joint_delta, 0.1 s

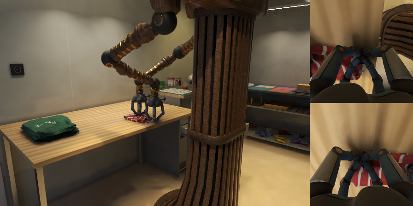R joints 25 74 -121 82 76 -57 -67, 665 -95 815, 0 0 -100, -68 74 0, 15, tips 0 -19 171, 13 0 170, 0 15 169, -15 -1 169. L joints 12 68 -121 99 61 -66 142, 470 -76 818, 0 0 -100, -74 -68 0, 18, tips 0 21 174, 16 0 171, 0 -17 171, -16 0 171. Torso joints 495. Base. Camera -684 1085 1319, 69 -69 -22, -71 -70 0

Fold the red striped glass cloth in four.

R500500499500499500501485t500503500i495500498m500494499r506501499 L500499500499500501499521t500507504i508500505m500491505r491500505 B500500500
